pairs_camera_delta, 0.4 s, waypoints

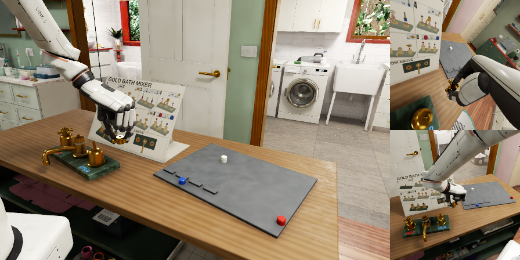R -240 23 823, 0 93 37, 100 0 1, 9, tips 22 44 176, 22 84 178, 10 64 89, -15 61 79, -31 60 72. Base. Camera 464, 2 -93 -36

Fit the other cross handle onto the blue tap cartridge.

position x=-85 y=-14 z=+17 rotation rx=+0.2 ry=-3.0 rz=-0.3 grip=-9 thumb thumb_x=+1 thumb_y=+14 thumb_z=-4 index index_x=+2 index_y=-14 index_z=-4 middle middle_x=-1 middle_y=-1 middle_z=+0 ring ring_x=+0 ring_y=+0 ring_z=+0 little little_x=+1 little_y=+0 little_z=+1 | base forward=+0 left=+0 turn_left=+0.0
